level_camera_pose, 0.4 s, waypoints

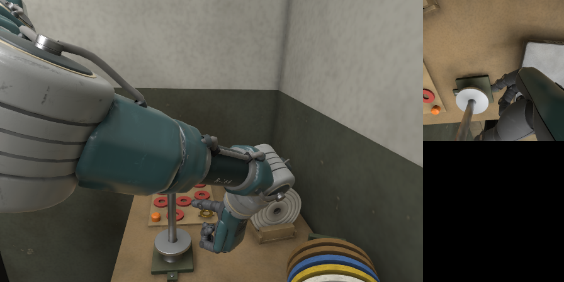R -5 367 472, -69 40 61, 30 92 -27, 52, tips 15 3 126, 20 94 127, 5 47 100, -10 41 66, -21 39 60. Base. Camera 527, 1 36 93, 100 -4 0
R499592368431540561530592473052t500500500i500500500m500500500r500500500l500500500 B500500500

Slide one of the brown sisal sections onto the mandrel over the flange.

R499592368431540561529592473072t501485497i495512497m501497475
